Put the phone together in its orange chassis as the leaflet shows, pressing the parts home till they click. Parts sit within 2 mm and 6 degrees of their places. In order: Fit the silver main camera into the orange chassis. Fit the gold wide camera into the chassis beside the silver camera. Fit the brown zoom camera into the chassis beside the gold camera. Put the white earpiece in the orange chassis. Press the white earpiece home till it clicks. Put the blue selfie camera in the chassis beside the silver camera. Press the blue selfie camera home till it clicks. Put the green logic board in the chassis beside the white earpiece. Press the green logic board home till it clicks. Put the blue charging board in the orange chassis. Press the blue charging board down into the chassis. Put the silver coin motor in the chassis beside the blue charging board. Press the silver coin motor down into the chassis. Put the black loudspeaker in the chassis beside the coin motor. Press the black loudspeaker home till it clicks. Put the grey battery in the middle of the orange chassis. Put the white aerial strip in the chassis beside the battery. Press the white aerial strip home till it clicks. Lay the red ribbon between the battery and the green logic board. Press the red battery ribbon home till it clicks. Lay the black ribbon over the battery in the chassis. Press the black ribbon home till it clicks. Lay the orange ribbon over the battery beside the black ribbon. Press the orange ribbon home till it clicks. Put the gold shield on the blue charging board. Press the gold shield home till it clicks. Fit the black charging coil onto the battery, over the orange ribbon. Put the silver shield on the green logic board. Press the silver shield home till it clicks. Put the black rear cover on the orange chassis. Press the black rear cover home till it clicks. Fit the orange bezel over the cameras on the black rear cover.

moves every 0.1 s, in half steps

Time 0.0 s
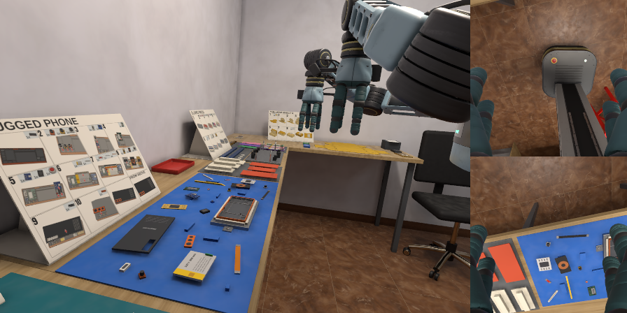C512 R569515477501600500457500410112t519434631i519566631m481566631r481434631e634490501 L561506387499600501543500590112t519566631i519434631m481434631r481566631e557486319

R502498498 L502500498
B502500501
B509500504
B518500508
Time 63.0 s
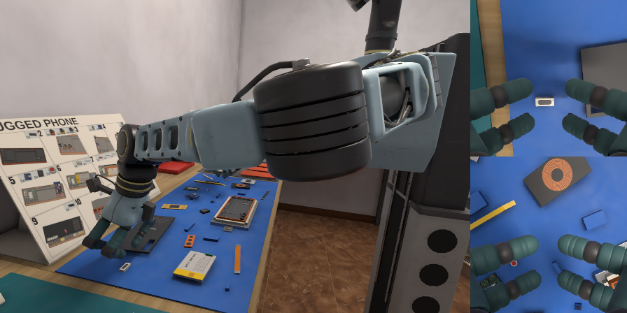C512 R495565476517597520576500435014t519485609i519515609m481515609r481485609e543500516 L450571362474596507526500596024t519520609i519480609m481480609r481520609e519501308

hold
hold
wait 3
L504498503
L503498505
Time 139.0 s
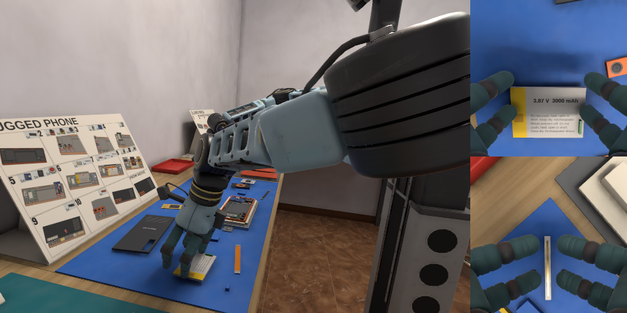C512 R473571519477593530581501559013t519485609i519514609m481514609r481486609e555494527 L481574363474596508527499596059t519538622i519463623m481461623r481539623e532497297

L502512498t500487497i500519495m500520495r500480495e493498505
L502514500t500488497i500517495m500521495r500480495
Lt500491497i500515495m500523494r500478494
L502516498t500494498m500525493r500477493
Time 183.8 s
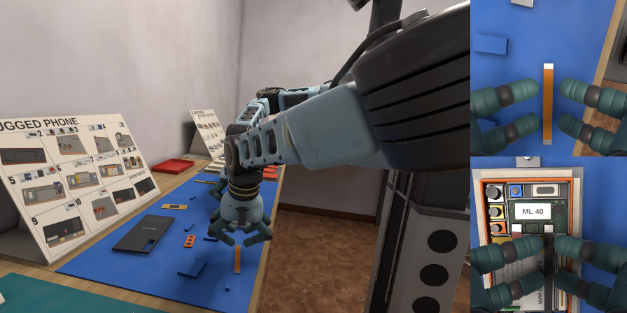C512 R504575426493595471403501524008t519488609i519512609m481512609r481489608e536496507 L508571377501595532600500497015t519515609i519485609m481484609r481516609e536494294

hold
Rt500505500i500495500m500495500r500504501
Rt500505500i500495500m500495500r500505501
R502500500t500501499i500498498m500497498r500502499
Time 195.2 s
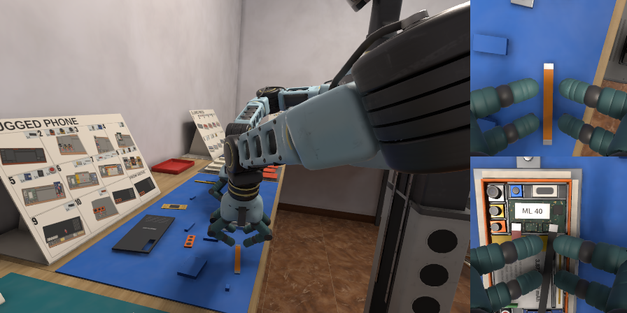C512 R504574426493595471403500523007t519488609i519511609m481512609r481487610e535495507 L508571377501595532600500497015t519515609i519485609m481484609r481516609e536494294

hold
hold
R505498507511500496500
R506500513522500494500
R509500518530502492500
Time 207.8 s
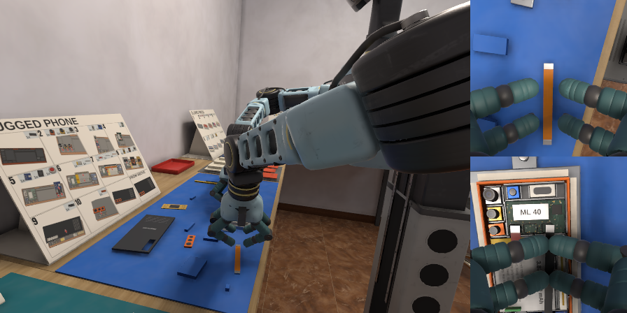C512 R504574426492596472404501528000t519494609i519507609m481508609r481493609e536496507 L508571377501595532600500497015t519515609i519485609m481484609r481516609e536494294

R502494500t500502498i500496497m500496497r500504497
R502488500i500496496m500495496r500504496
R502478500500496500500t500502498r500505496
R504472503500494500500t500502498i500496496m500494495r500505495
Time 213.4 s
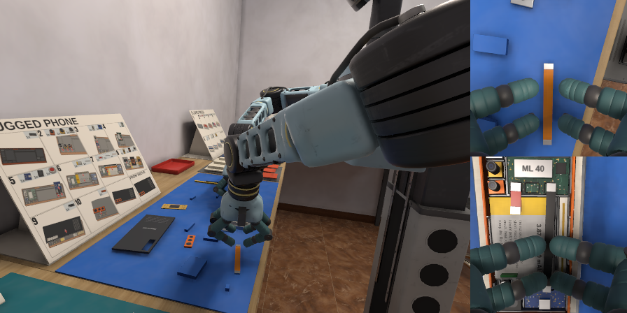C512 R506575434494596471403501523001t519491607i519508607m481508607r481492607e540495513 L508571377501595531600500497015t519515609i519485609m481484609r481516609e535493294

R502498500t500499501i500501501m500501501r500499501
R501494496t500497502i500504503m500504502r500496502
R500490490t500497502m500504502
R496490477
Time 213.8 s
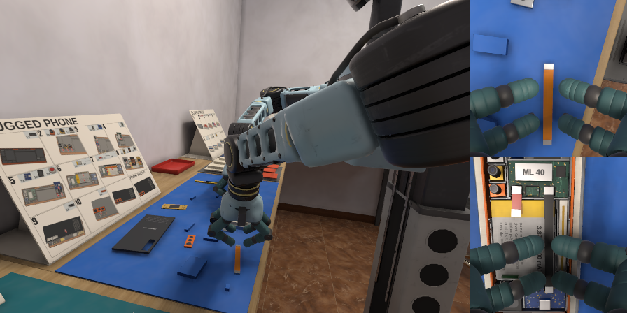C512 R506574433494596471403501523006t519489609i519511609m481511608r481489608e540495513 L508571377501595531600500497015t519515609i519485609m481484609r481516609e535493294

R493492464i500502501r500498501
R490496457r500499501
R491498460
R495500471
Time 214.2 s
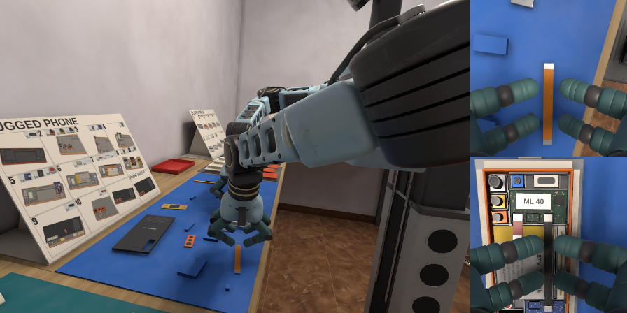C512 R505573427494596472403501523008t519488609i519512609m481512609r481488609e537495508 L508571377501595531600500497015t519515609i519485609m481484609r481516609e535493294

hold
hold
hold
hold
Rt500505500i500495500m500495500r500505500
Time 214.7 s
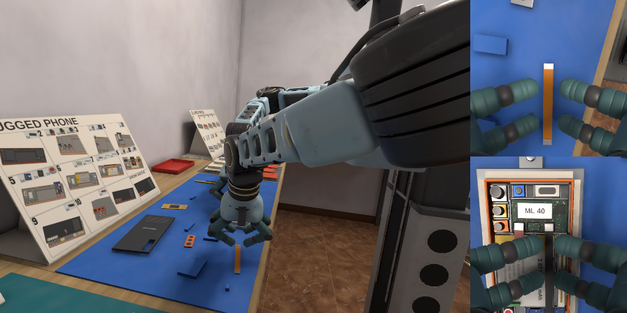C512 R504573426494596471403501523008t519488609i519512609m481512609r481488609e535495507 L508571377501595531600500497015t519515609i519485609m481484609r481516609e535493294

R502498502
Rt500505500i500495500r500505500
Rt500504500i500495500m500495500r500505500
R502498502t500503498i500495497m500496498r500505497
Rt500508494i500488491m500489492r500511491
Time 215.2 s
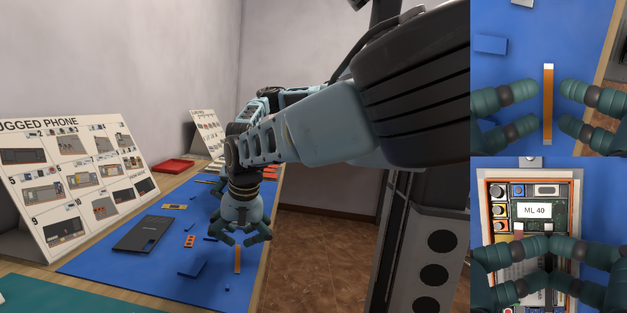C512 R504573426494596471403501523000t519494609i519506609m481506609r481494609e536495507 L508571377501595532600500497015t519515609i519485609m481484609r481516609e535493294

Rt500512489i500482483m500483484r500517483
R502502502t500512489i500482482m500482483r500518482
R502504502
R502510502r500517483
R504514501i500483483
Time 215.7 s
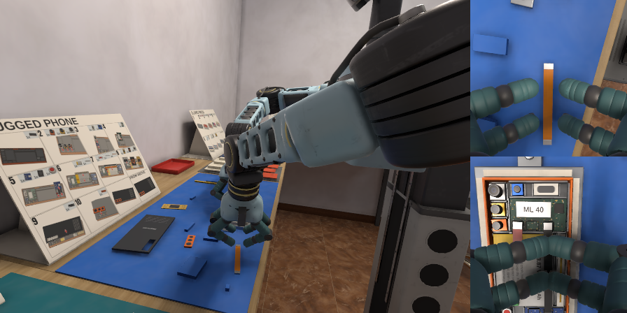C512 R504574426494596471403501523000t519496607i519505608m481504608r481495608e536496507 L508571377501595532600500497015t519515609i519485609m481484609r481516609e535493294

R504512501
hold
Rr500517484
hold
hold
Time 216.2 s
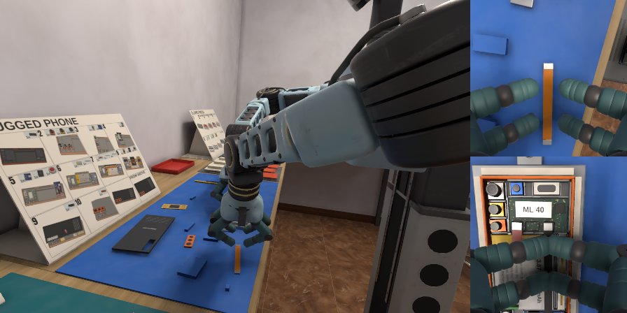C512 R504575426494596472403501523000t519496607i519505608m481504607r481495607e535496507 L508571377501595532600500497015t519515609i519485609m481484609r481516609e535493294

R502502502
R502498502
R502492502
R503484505498502502500t500511491m500484485
R504472523498516502500t500504495i500491490m500491491r500509491
R507462548500536500500t500490501i500507499m500508500r500493499
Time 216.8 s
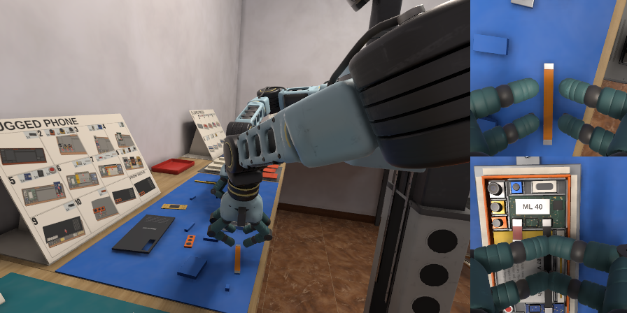C512 R504572427493596471404500527000t519495607i519505608m481505608r481495608e536495508 L508571377501595532600500497015t519515609i519485609m481484609r481516609e535494294

R510458587502562500500t500481503i500519502m500520503r500481502e549464564
R511458620502582498500t500482503i500521503m500520503r500480503
R514466647502598498500t500486502i500516503
R515474664500608498500m500508501
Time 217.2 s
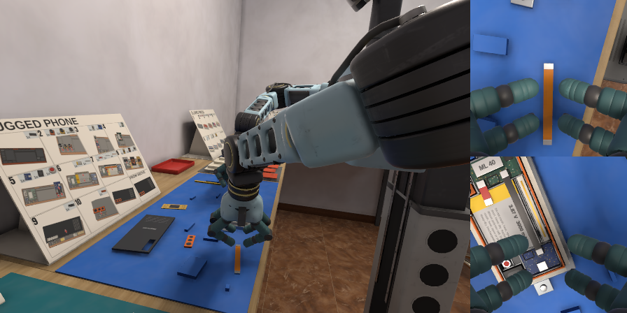C512 R505566445482596478423500564032t519475610i519524610m481523610r481476610e546490520 L508571377501595532600500497015t519515609i519485609m481484609r481516609e536494294

R518484672500614498500
R517492674503614496500
R517504666503608496500e602502552
R517512654503600496500e590502540
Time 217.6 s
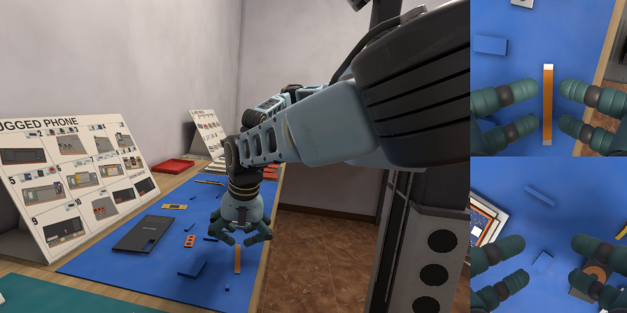C512 R506565471474596491473501596035t519474610i519525610m481526610r481474610e564490532 L508571377501595532600500497015t519515609i519485609m481484609r481516609e536494294

R515520631502588498500
R512526604502572498500
R509522569502548498500
hold
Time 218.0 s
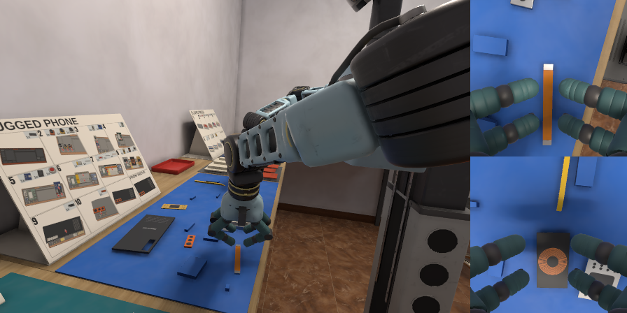C512 R507569486473596501509501600035t519474610i519525610m481526610r481474610e574491536 L508571377501595531600500497015t519515609i519485609m481484609r481516609e536494294

hold
hold
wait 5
R500498498
hold
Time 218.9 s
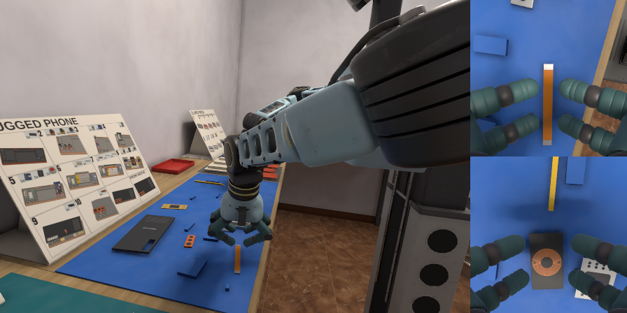C512 R507569488474596503512500599035t519474610i519525610m481526610r481474610e574491536 L508571377501595531600500497015t519515609i519485609m481484609r481516609e535494294

hold
hold
L502514500498500500500
L502528502
L502540502
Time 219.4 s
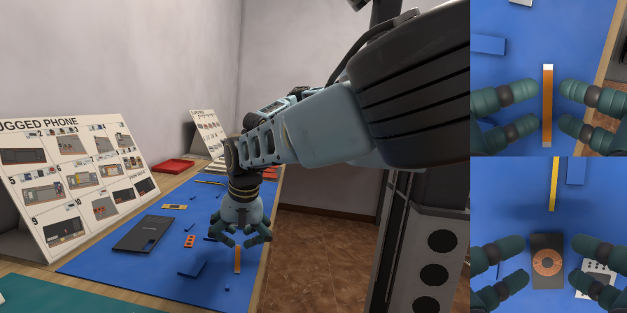C512 R506569487474596503512500599035t519474610i519525610m481526610r481474610e574491536 L508573377501595531600500497015t519515609i519484609m481484609r481516609e534494295

L500540502498502500500
L502532500
L502522500
hold
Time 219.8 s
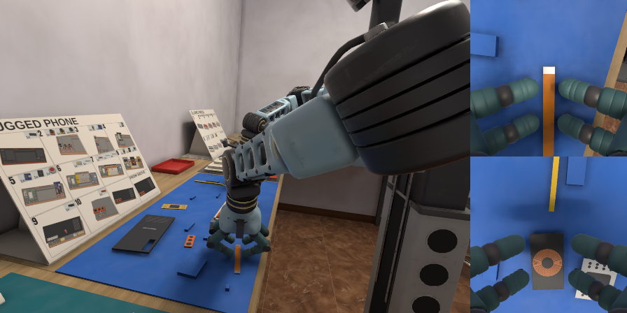C512 R506569487474596503512500599035t519474610i519525610m481526610r481474610e574491536 L508579377502595530600499497015t519515609i519484609m481484609r481516609e532495296

hold
hold
Lt500495500i500505500m500505500r500495500
hold
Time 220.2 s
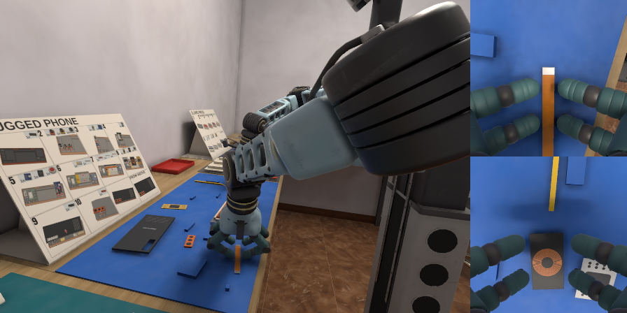C512 R506569487474596503512500599035t519474610i519525610m481526610r481474610e574491536 L508579377502595530600499497011t519513609i519486609m481486609r481514609e532496297

Lt500495500i500505500
Lt500495500i500505500m500504501r500496501
Lt500495500i500505500m500504501r500496501
Lt500495500i500505500m500504501r500496501
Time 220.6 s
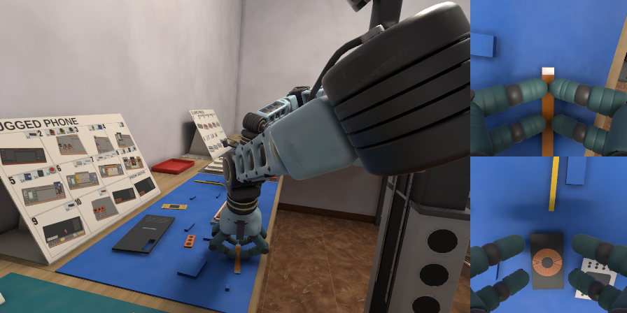C512 R507569487474596503512500599035t519474610i519525610m481526610r481474610e574491536 L508579377502595530600499497000t519507609i519492609m481490609r481510609e532496297

Li500505500m500505500r500495500
L500496500t500497500m500505500r500495500
L500488500t500498498i500503498m500502498r500498498
L500480500t500494494i500508492m500508493r500491493
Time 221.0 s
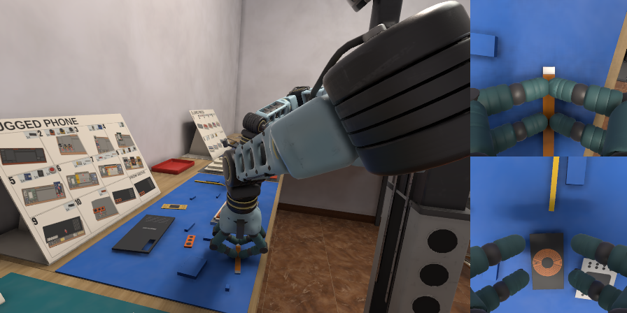C512 R506569487474596503512500599035t519474610i519525610m481526610r481474610e574491536 L508578377502595530600499497000t519506610i519494610m481491610r481509610e532496297

L502472500t500490490i500515486m500515486r500485486
L504466499t500488488i500518481m500519481r500481481
L504466499i500517483
L502474500t500489490
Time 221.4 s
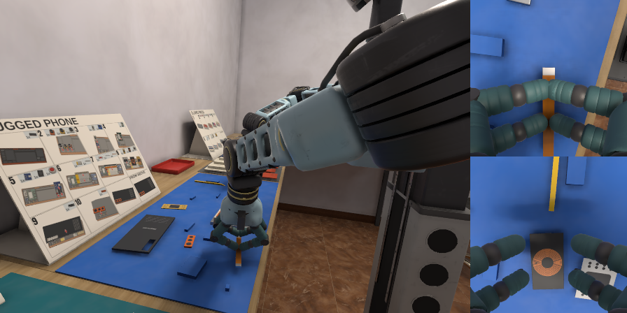C512 R507569487474596503512500599035t519474610i519525610m481526610r481474610e574491536 L508573377502595530600499497000t519504607i519495608m481492609r481509610e534494295

Lt500489491i500516484
hold
hold
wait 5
L502488523500502500500
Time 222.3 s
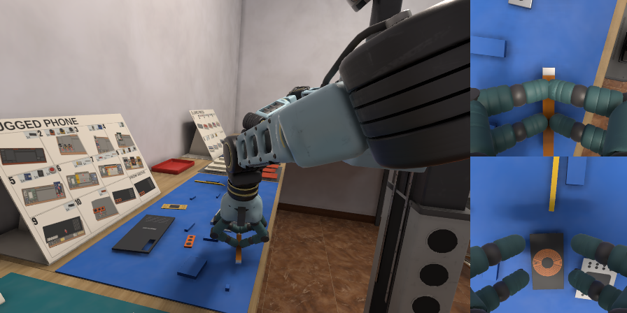C512 R506569487474596503512500599035t519474610i519525610m481526610r481474610e574491536 L508572377502595530600499497000t519504607i519495608m481492609r481509610e534494295

L503478549500504500500
L504472586500508500500
R502500500 L506474615500512500500
L508478638500514500500e385502612
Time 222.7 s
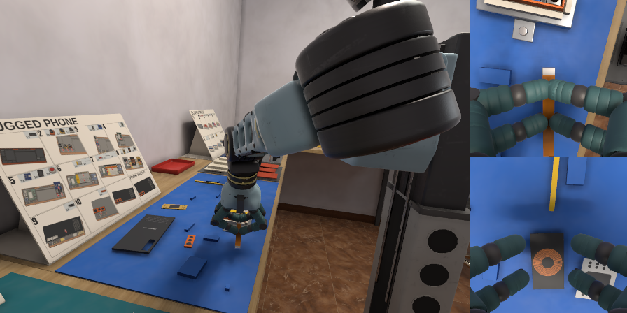C512 R506569487474596503512500599035t519474610i519525610m481526610r481474610e574491536 L508569388503596529600499493000t519504607i519495608m481492609r481509610e524494302

L509484653500516500500e384502635
L508492660500516502500
L508498660500516502500
L509504654502516502500
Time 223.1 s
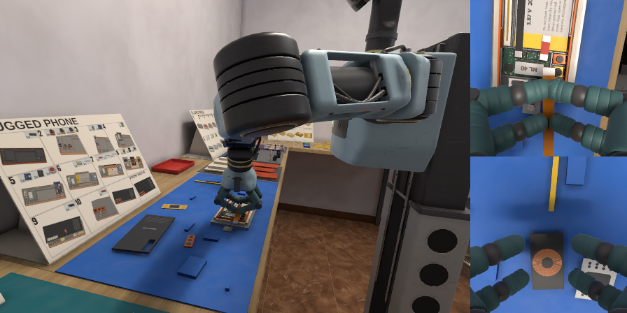C512 R506569487474596503512500599035t519474610i519525610m481526610r481474610e574491536 L508567412505596528599499485000t519504607i519495608m481492609r481509610e507495324

L507510642502514500500
L507518620502512500500
L506522593502510500500
L505518560
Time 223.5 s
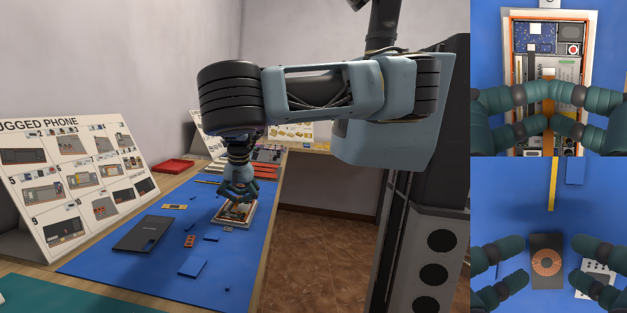C512 R507569488474596503512500599035t519474610i519525610m481526610r481474610e574491536 L509570432508596527597498478000t519504607i519495608m481492609r481509610e500499344

hold
L502504511
hold
hold
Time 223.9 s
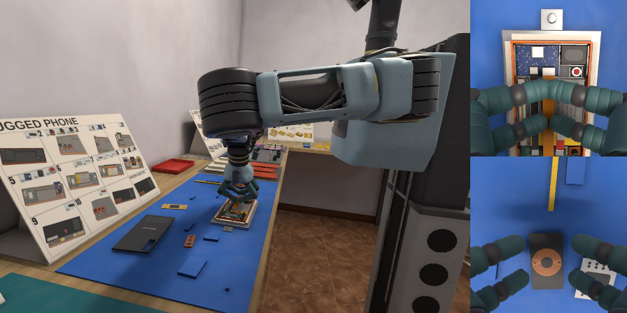C512 R507569488474596503512500599035t519474610i519525610m481526610r481474610e574491536 L509571436508596528597499476000t519504607i519495608m481492609r481509610e500500348

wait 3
L501500496
hold
L501500496
hold
hold
L501504496498500502500
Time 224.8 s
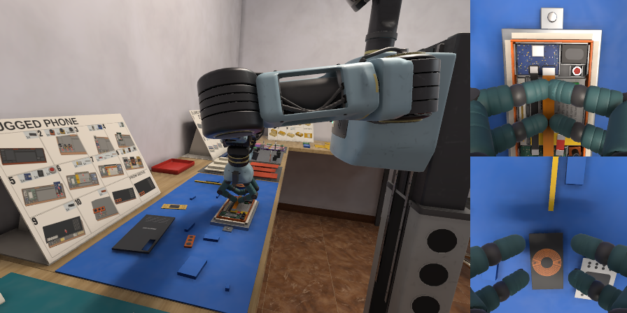C512 R507569488474596503512500599035t519474610i519525610m481526610r481474610e574491536 L509571436508596528597499476000t519504607i519495608m481492609r481509610e500500348

L501510496496500501500
L501516496
L500518498
L500514498
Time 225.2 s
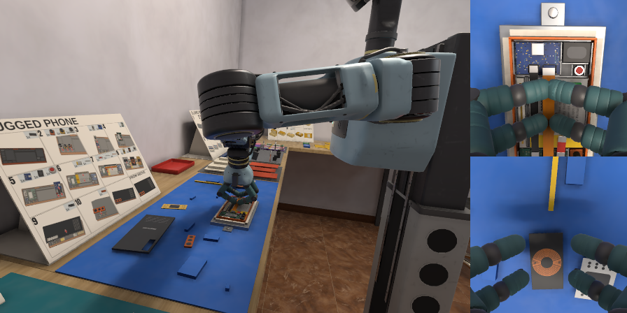C512 R507569488474596503512500599035t519474610i519525610m481526610r481474610e574491536 L509573436507596526597499476000t519504607i519495608m481492609r481509610e500501349

hold
hold
hold
hold
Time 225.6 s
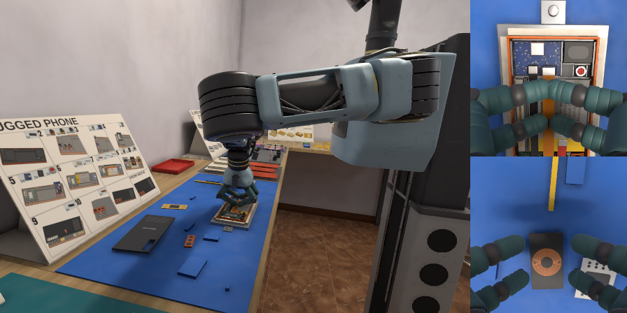C512 R507569488474596503512501599035t519474610i519525610m481526610r481474610e574491536 L509574436507596526597499476000t519504607i519495608m481492609r481509610e500501349

L502502498500502502500
L502502500m500518482
Lt500494494i500511489m500514487r500486486
Lt500502499i500501497m500504495r500496495
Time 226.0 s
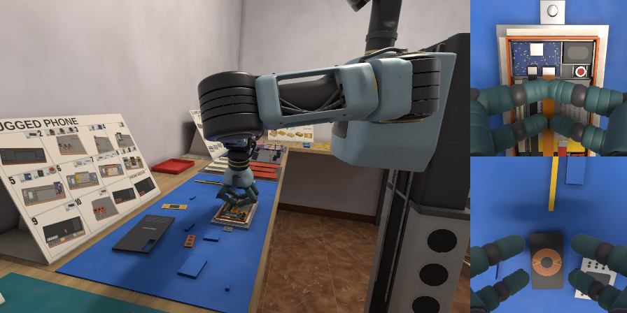C512 R507569488474596503512500599035t519474610i519525610m481526610r481474610e574491536 L509575436507596525597500476000t519504607i519495608m481492609r481509610e500501349

Lt500508501i500493501m500496499r500503499
Lt500508502i500492502m500495500r500505500
L500500498m500494501
Lm500497501
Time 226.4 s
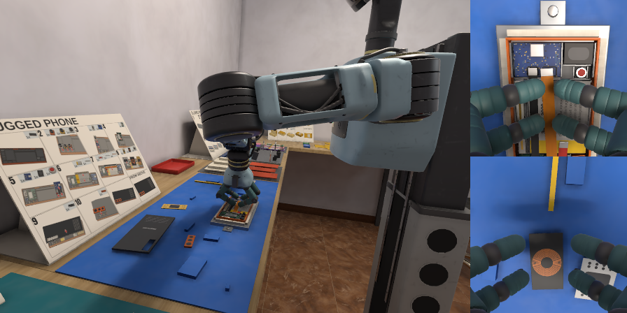C512 R507569488474596503512501599035t519474610i519525610m481526610r481474610e574491536 L509575436507596525597500475008t519512609i519489609m481488608r481512609e500501349

Lm500498501
Lm500498501
L500498498
L500494498
Lm500498502r500501501
hold
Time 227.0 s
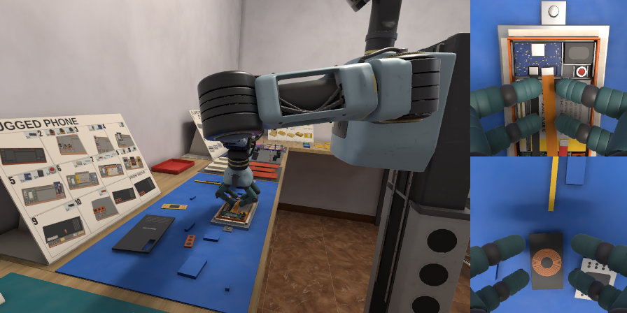C512 R507569488474596503512500599035t519474610i519525610m481526610r481474610e574491536 L508574436507596525597500476010t519513609i519487609m481486609r481514609e500501349

Lm500500501r500499500
Lm500501500r500499500
Lm500501499
hold
L502498500
L506496509
L510496522
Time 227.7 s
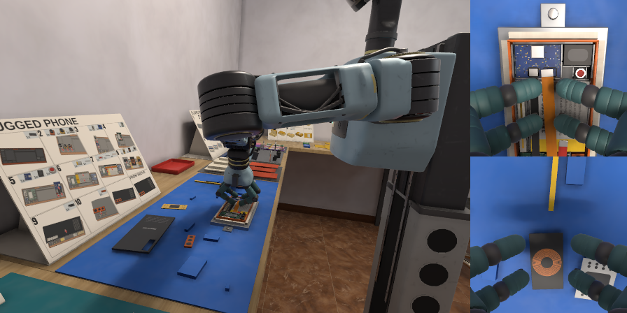C512 R507569488474596503512500599035t519474610i519525610m481526610r481474610e574491536 L509574436507596525597500475010t519513609i519487609m481487609r481513609e500501350

L512498533
L511500537
L509504528
L505506515i500501500
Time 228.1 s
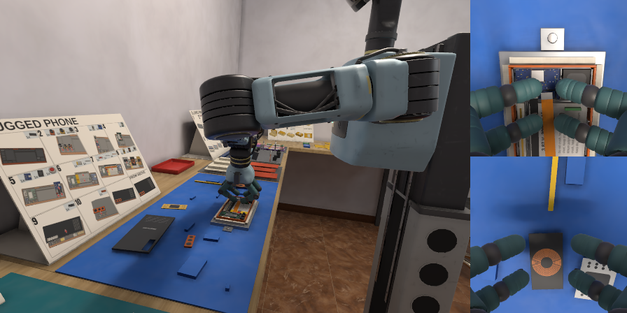C512 R507569488474596503512500599035t519474610i519525610m481526610r481474610e574491536 L510574442507597525597499475010t519513609i519487609m481487609r481513609e500502355

L505504505t500498499i500503498m500503498r500496498
Lt500499500i500501500m500501500r500499500
Lt500498498i500503498m500504498r500496497
Lt500497498i500504497m500504497r500496497
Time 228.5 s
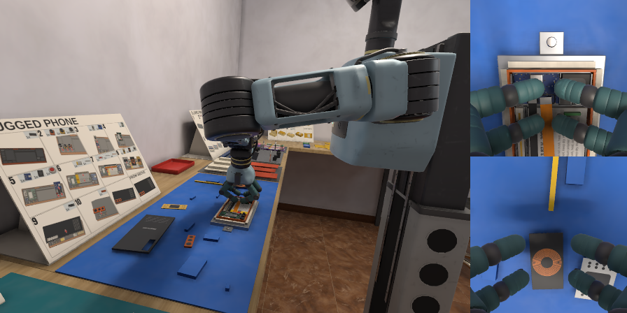C512 R507569488474596503512500599035t519474610i519525610m481526610r481474610e574491536 L511575443507596525597500475006t519512608i519489608m481489608r481510608e500502356

Lt500498499i500503498m500503498r500497498
L503498496t500501501i500499501m500499501r500502501
L502494492t500503502i500496503m500496503r500505503
L498490487
